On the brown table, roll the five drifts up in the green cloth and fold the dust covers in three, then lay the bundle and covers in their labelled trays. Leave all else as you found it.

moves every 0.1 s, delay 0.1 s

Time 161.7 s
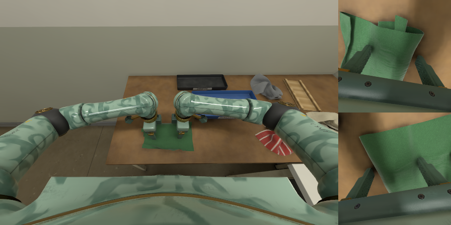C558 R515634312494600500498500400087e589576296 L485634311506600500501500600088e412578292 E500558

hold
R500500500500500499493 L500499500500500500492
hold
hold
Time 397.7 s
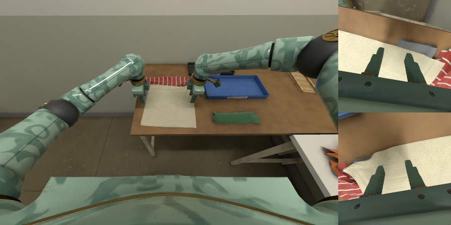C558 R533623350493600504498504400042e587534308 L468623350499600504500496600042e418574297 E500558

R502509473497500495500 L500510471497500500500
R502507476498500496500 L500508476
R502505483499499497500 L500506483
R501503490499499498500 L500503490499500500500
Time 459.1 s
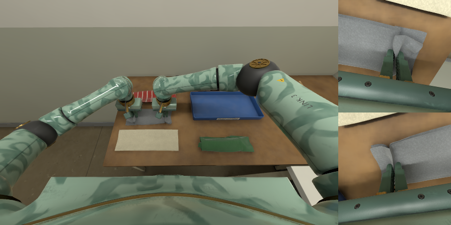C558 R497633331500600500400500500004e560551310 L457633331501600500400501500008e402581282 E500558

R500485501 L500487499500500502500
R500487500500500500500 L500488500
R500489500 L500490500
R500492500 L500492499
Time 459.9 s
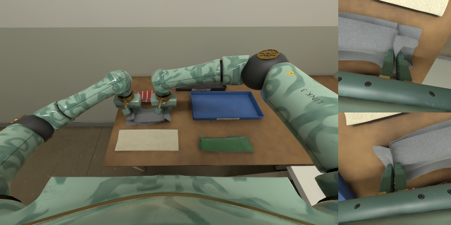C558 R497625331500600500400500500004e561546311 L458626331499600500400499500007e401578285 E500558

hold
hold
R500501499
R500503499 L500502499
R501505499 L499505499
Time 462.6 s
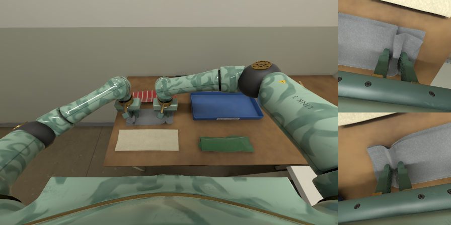C558 R497634331497600500400497500014e562552310 L457634331504600500400504501022e401581282 E500558

R503500499 L499502500
R502502499500500500519 L499503500500500500511
R502502500 L499503499
R502503500500500500509 L498503499500500500511
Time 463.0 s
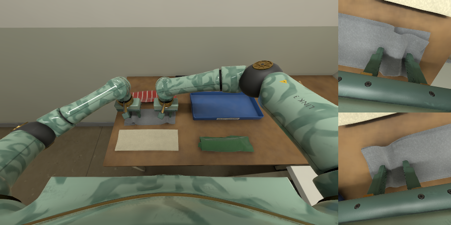C558 R498634331497600500400497500033e563552310 L456634331504600500400504501044e401581282 E500558

R502503500
R502503500500500500508 L498503500500500500511
R503503500
R503503500500500500509 L497504500499500500512
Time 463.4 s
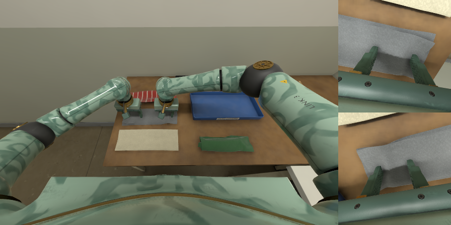C558 R499634331497600500400497500049e563552310 L456634331503600500400503501065e401581282 E500558

R503503500 L497503500
R503503500500500500509 L497503500500499499512
R503503500
L497504499
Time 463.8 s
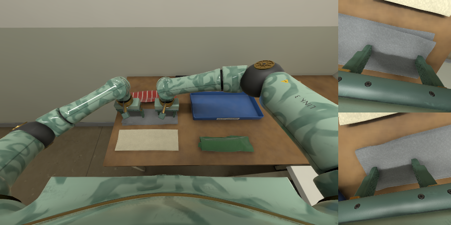C558 R499634331498600500400498500065e564552310 L456634331503600500400503500087e401581282 E500558

hold
R503503500
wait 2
R503502500 L497502499499500500500
R503500500 L497500499499500501500
R503495501500500499500 L498496500
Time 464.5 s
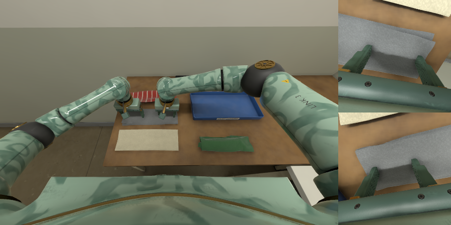C558 R499634331498600500400498500066e564552310 L456634331503600500400503501088e400581282 E500558

R503491502500500498500 L499492501500500501500
R503488503500499499500 L500488502500501502500
R505488503500497499500 L502487504501503502496
R506489504502491497500 L502489505502509503500
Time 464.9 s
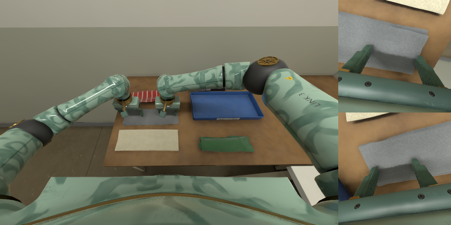C558 R501631331499600500400499499066e565549311 L455631331501600499400501501088e400579283 E500558

R506491505503486496497 L501492504503514504500
R506492505503484496500 L501492504503516503500
R507491505503484496500 L501492505503517503495
R508491506503484497500 L501492506504517504500
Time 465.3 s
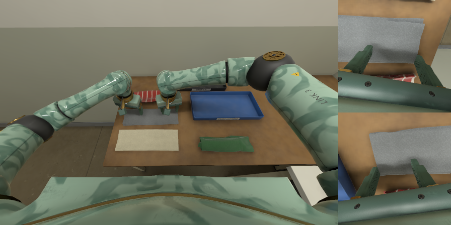C558 R504627334504600504402505481063e566546311 L456627334496600504402496519084e401577285 E500558

R509491506504484497500 L502491506504516504497
R509490506504484496500 L503490506504516503500
R509489506503484496497 L502490506504516503500
R508489506503484496500 L502490506503516503500
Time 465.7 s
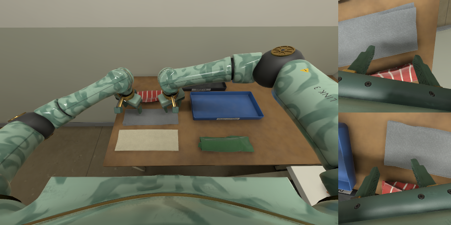C558 R507623336507599512410512457063e568543311 L456623336493599511411488543076e402576287 E500558

R508490507503483496500 L502490507503516503495e503501502
R509490507504484496500 L502490507504516504500
R509489507504484497500 L502490507504516504497
R509489506503484497496 L503489507504517503500
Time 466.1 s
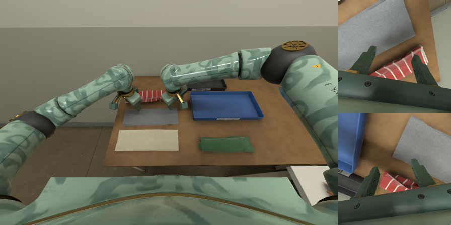C558 R511618339509598519425519437063e572540311 L457619339491598519425481563071e403576288 E500558

R509490506503484496500 L503489506503517503497
R508490506503484496500 L502489506503516504500
R508489507504484496500 L502490507504516504500
R508489507504484496500 L503490507504516503500
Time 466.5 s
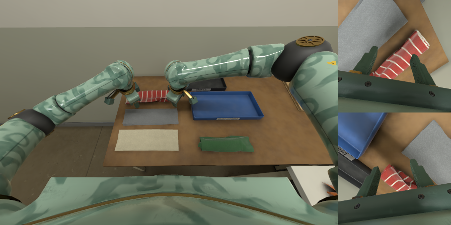C558 R515613342508596527444527422059e577538311 L458614342491596526445474579065e403574289 E500558

R508490507503484496497 L503489506504516503495
R508490506503484497500 L503489506504516503500
R508490506503484497500 L503489507503516503497
R508489506504484496500 L503489507503516503500
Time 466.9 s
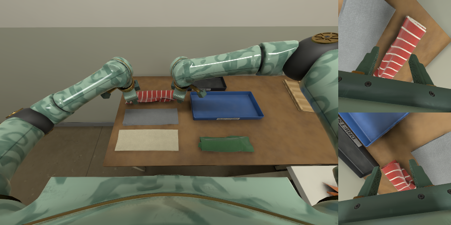C558 R519609346506594534467534412056e582536310 L460609346494594534468466588060e402574289 E500558

R507489506504484496500 L503490506504516503500
R507491506503486497500 L502491505504514503500
R506493504502488498500 L502493504503512503500
R504495503501492498500 L502495503502508502500
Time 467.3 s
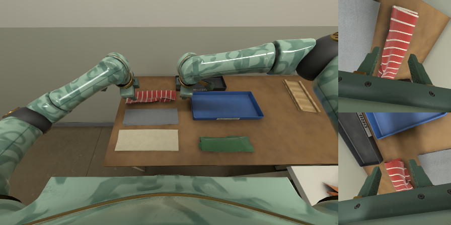C558 R522604348502591540491540409056e588535308 L461605349498592540491460591057e402573289 E500558

R502496502501495499500 L502496502501505501497
hold
hold
hold
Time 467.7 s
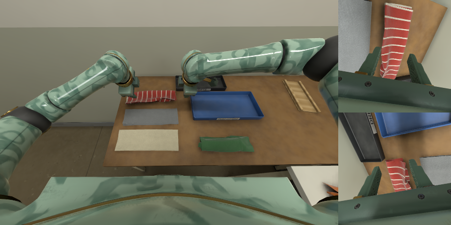C558 R523603350500591542500542409056e590535307 L461603350500591542500458591054e402572289 E500558

hold
hold
B497501500
B489503500
B477506500
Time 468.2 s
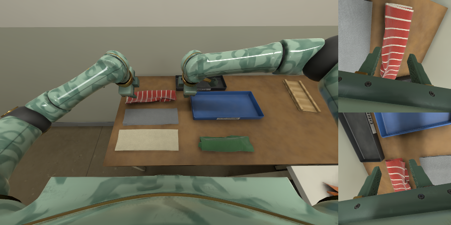C558 R523603349500591542499542409056e590535307 L461603349500591542500458591054e401572289 E500558

B465509500
B455512500
B448515501
B443516501
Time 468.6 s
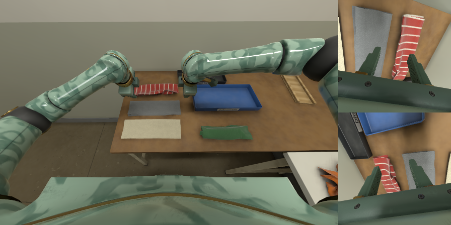C558 R523603349500591542499542409056e591535310 L461603350500591542500458591054e402572292 E500558

B440516500
B440516500
B443515500
B449514500
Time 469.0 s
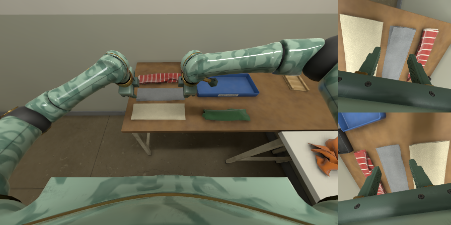C558 R523603350500591542499542409056e591535311 L461603350500591542500458591054e402572293 E500558

B456512500
B466510501
B477507501
B489503500
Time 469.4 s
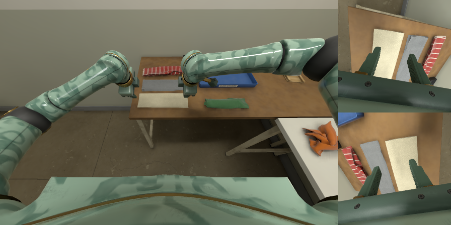C558 R523602350500591542499542409056e591535309 L461603350500591542500458591054e402572292 E500558

hold
hold
hold
hold
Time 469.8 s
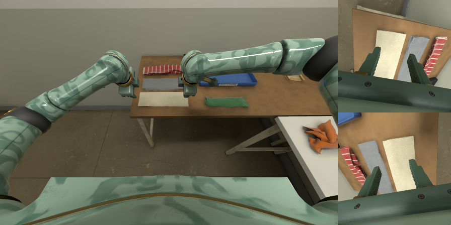C558 R523603349500591542499542409056e590535307 L461603350500591542500458591054e401572289 E500558

hold
hold
R500502503501500500500 L501502503501500500500
R500505506502500500500 L502505506502500500500
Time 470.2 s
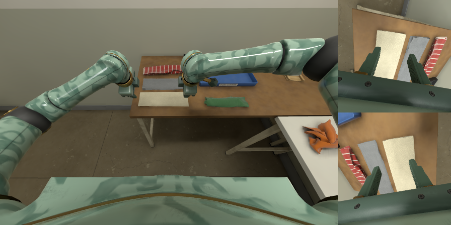C558 R523603350500591542499542409056e590535307 L461603350500591542500458591054e401572289 E500558

R499510511504500500500 L503510512504500500500
R499514517506500500500 L505515518506500500500
R499519522508500500500 L507519524508500500500
R499522526510500500500 L508522528510501500500
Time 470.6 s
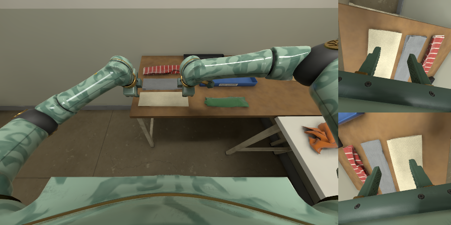C558 R523608356500588548499548412056e589539308 L463609357500588548500452588054e404575289 E500558

R499524526511499500500 L508524528512501500500
R499524524511499500500 L507524526511500500500
R499519517507500500500 L505519518507500499500
R500514509503500500500 L502514510
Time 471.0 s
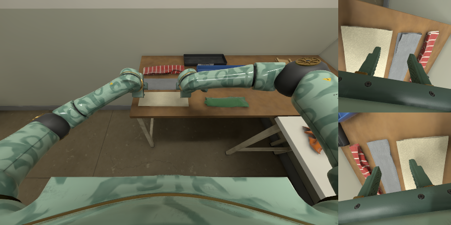C558 R522619367500580560500560420056e585548308 L467619368500580560500440580054e410581289 E500558

R500513504 L501513505
R500513502 L501513502
R500512501 L500512501
R500509501 L500509501
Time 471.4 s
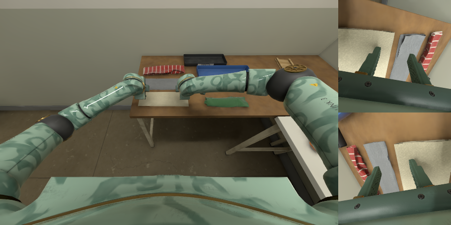C558 R522625369500579562500562421056e582553307 L467625371501579561500439579054e412583288 E500558

R500506500 L500506500
R500504499 L500503499
L500501499
hold
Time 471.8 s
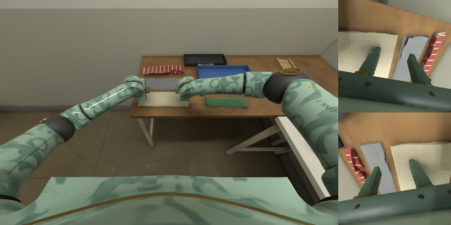C558 R522628370500579562500562421056e581555307 L467628371501579561500439579054e413583288 E500558

R500499500
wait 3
R500500500 L500500500
L500500501
R500501500 L500501501
R500501501
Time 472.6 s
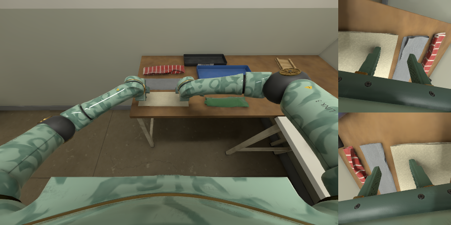C558 R522628370500579562500562421056e581555307 L467628371501579561500439579054e413583288 E500558

L500501500
R500501500
R500501500
R500501501
hold
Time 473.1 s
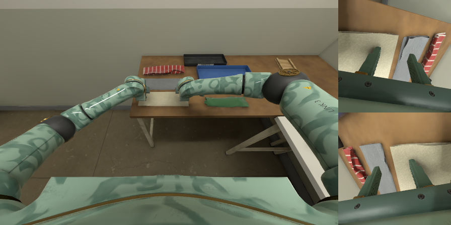C558 R522628370500579562500562421056e581556307 L467629371501579561500439579054e413584288 E500558

hold
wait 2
R500501497 L500501498
R500502494 L500501495
R500503492 L500502492
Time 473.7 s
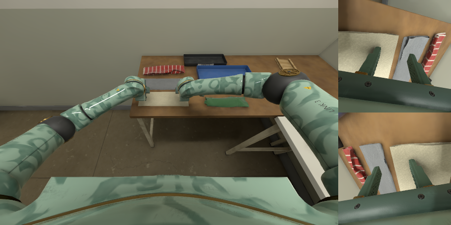C558 R522628370500579562500562421056e581556307 L467628371501579561500439579054e413584288 E500558

R500504491 L500504491
R500505490 L500505491
R500506490 L500505490
R501507490 L499507489
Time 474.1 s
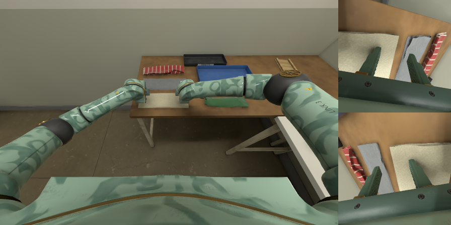C558 R522629367500578562499562422055e582556307 L467629368501578562500438578053e412585287 E500558

R501508490 L499508490
R501508490 L500508491
R500509492 L500509493
R500509495 L500509495
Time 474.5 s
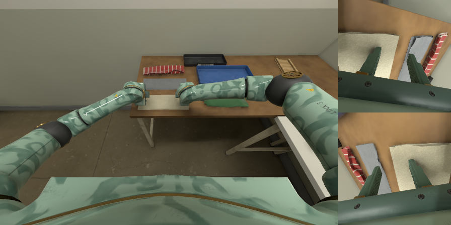C558 R522629364500578563499563422054e584557307 L467629365501578562500438578052e410586285 E500558

R500509496 L499509497499500500503
hold
hold
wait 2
R501508494 L499508494
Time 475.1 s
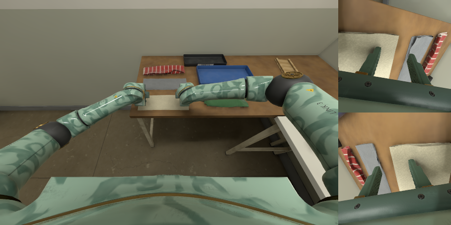C558 R522629363500578563499563422054e584557307 L467629364501578563500437578053e410586284 E500558

R501507490 L499507490
R501507487 L500507487
R500507485 L500506486
R500507484 L500506485
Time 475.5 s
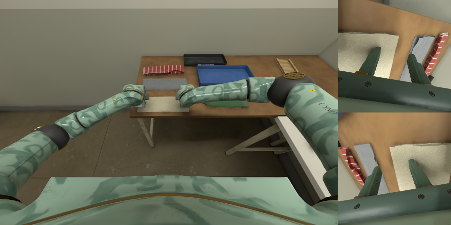C558 R522628359500578562499562422055e585557306 L467629360501578563500437578054e408586283 E500558

R501506484 L500506484
R501506483 L499506483
R500506483 L499506484
R500506484 L500506484
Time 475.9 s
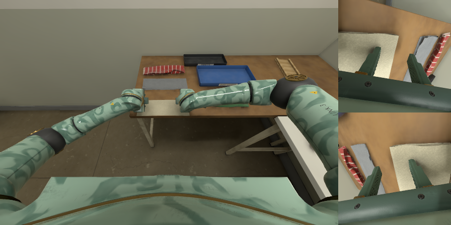C558 R522628353500578562500562422055e587558305 L467629354501578563500437578054e406588280 E500558

R501506485 L500506485
R501506487 L500506487
R501506489 L500506490
R501506493 L500506494
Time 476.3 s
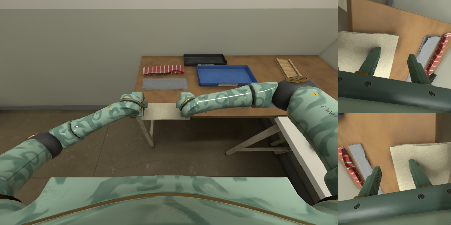C558 R522628348500578562499562422055e588559304 L467629349501578563500437578054e404589277 E500558

hold
R500506498
L499506498
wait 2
R500504498e499499501 L500504498499500501500
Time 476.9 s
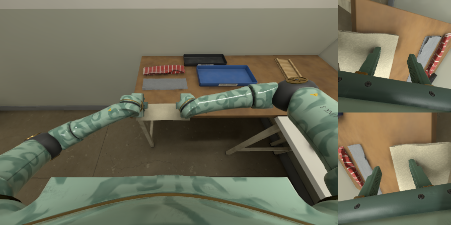C558 R522628347500578562499562422055e588559304 L467629348501578563500437578054e404589276 E500558

R500502497500500500500e499498501 L499502497
R500498496501500500500 L499498496501500500500
R500495493502500500497 L499495493502500500500
R500494485506500499497 L500494484506500500500
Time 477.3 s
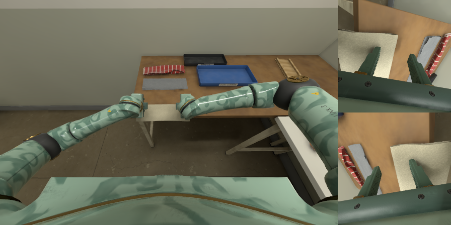C558 R522628345500578563500563422056e588558304 L467628346500578563500437578055e404589275 E500558

R500495475510500499500 L500495475510500500497
R500496470512500500500 L500496470511500500500
R500498469511500500500 L500498469511500500500
R500499470511500500500 L500500470512500501500
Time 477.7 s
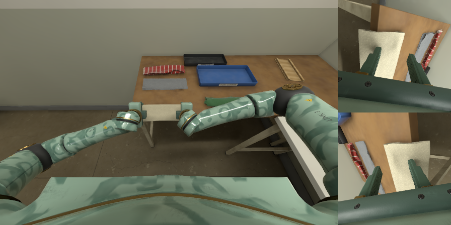C558 R522626335500568573500573432053e589564302 L467626335500568573500427568052e400592268 E500558

R499501471512500500495e496525488 L500501471512500501496e492504479
R499507476514500500500e493527487 L499507476513500500500e494503481
R499514482515499500500 L499515483514500500500e497505482
R499518488515499500500 L500519490515500500500
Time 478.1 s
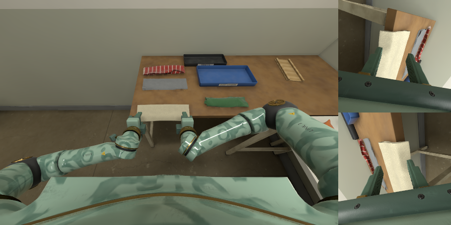C558 R522628323500553585500585447048e588575297 L466628324500553585500415553048e397594258 E500558

R500518494514500500496 L500518495514500500496
R500514504510500500500 L500514504510501500500
R500509513506500500500 L500509513506501500500
R500505516 L500504516503500500500
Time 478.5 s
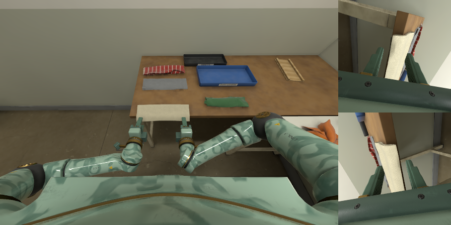C558 R522635323501536593500593464044e584584292 L466635324501536593501407536044e398596254 E500558

R501502514 L500501514
R501500511e497491508 L500501511
R500500509 L500501509
R499501507 L500500507
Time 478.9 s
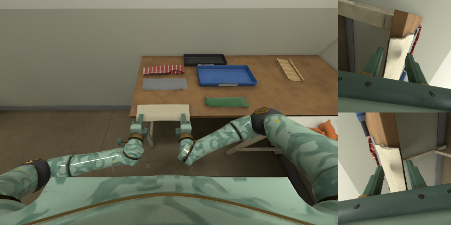C558 R522636329501535594500594465044e582581294 L466636330500535594501406535044e399597256 E500558

R500500504 L500500504
hold
hold
hold
R500500500500500500486 L500499500500500500486
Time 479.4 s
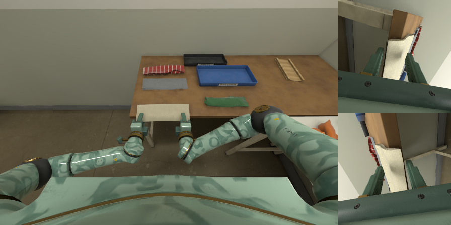C558 R522636331501535594500594465044e582580295 L466636331500535594501406535044e400596258 E500558

hold
L500500500
hold
R500500500500500500487 L500500500500500500487
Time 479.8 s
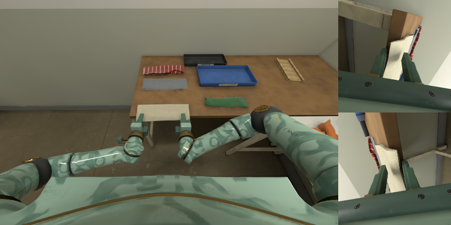C558 R522636331501535593500593465030e582580295 L466636331500535594501406535030e400596258 E500558

hold
hold
hold
R500500500500500500491 L500500500500500500491
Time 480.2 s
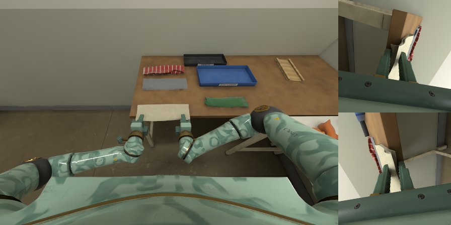C558 R522636331501536593500593464017e582580295 L466636331500535594501406535018e400596258 E500558

hold
hold
hold
R500499500500500500494
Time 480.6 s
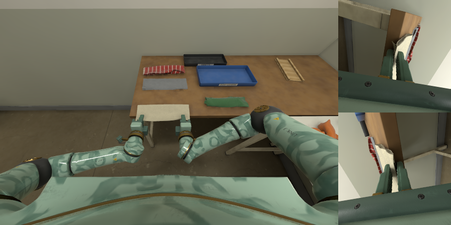C558 R522636331501536593500593464011e581580295 L466636332500534594501406534008e400596258 E500558

hold
R500500500501500500495
R500500500501500500495
hold
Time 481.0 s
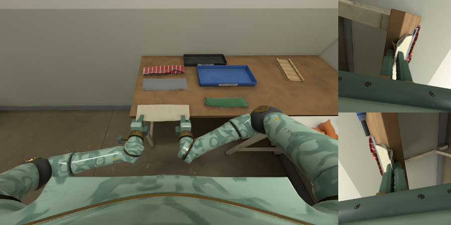C558 R522636331501534594500594466004e582580295 L466636332500534594501406534008e400596258 E500558

R500501501499500500500
hold
R500502501499500500490
hold
R500502500
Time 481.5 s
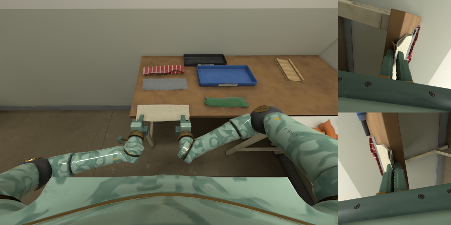C558 R522635331500534594500594466003e581580295 L466636332500534594501406534008e400596258 E500558

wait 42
R500502501
hold
hold
R500500501 L500501500
R500498501 L500499500
R500497500 L500497500499500500495
R500496500 L500496500
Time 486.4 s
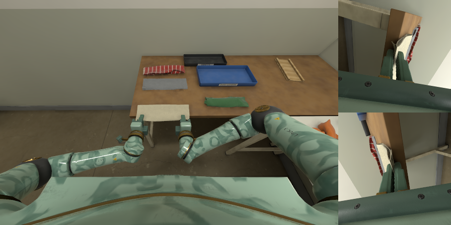C558 R522635331500535594500594465003e582580295 L466635332500534594501406534008e400596258 E500558

R500496500 L500496500
R500496500 L500497500
R500495500 L500496500
R501495500 L500495500
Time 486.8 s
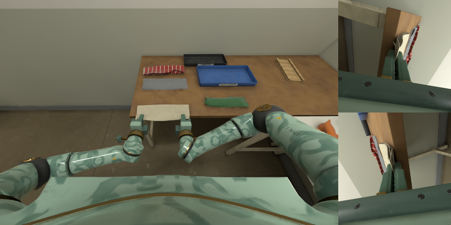C558 R522633331500535594500594465003e583579295 L467633331500535594501406535004e399596258 E500558

R501495500 L500495500
R500496500 L500495500e498497504
R500497499
hold
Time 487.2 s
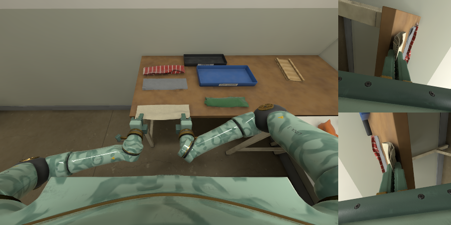C558 R522631331500535594500594465003e583578296 L467631332500535594501406535004e399595258 E500558

R500500500
hold
hold
R500498500 L500497500499500500500
R500495501499500500500 L500495501498500500500
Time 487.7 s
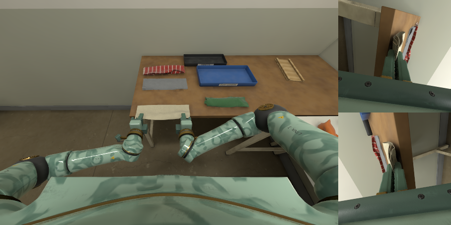C558 R522631331500535594500594465003e584578295 L467631332500535594501406535004e399595259 E500558

R500490503497500500500e502489507 L500491503497500500500
R500486505495500500500 L500487505496500500500
R500484506494500500500 L500483506494500500500
R500482507494500500500 L500481507493500500500
